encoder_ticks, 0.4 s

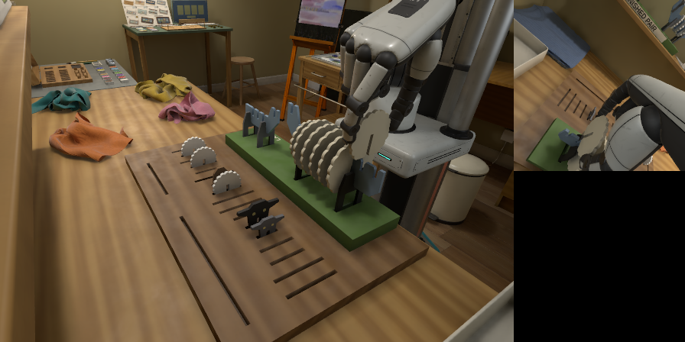R joints -42 -1 108 -52 61 41, 518 291 215, 1 -10 -99, 100 1 0, 52, tips 21 17 177, 22 115 178, 9 64 89, -15 60 79, -31 60 72. Torso joints 417. Camera 912 583 405, -45 -72 -52, -86 52 3
1566,2037,3280,1451,2741,2511,52,21,17,177,22,115,178,9,64,89,-15,60,79,-31,60,72,417

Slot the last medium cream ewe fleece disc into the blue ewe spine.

1568,2035,3287,1453,2734,2516,36,22,37,175,23,95,176,9,64,89,-15,61,79,-31,60,72,417
